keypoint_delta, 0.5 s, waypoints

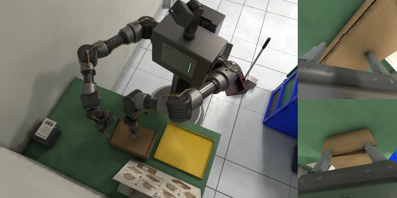R -223 1221 408, 36 92 -15, 39 0 92, 90. L -102 1215 408, -5 99 -11, 12 -11 -99, 110. Base. Camera 1310, -1 90 44, 100 1 0

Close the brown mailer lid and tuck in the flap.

R501510500495501496499502504 L504512509497498502496500493 B500500500
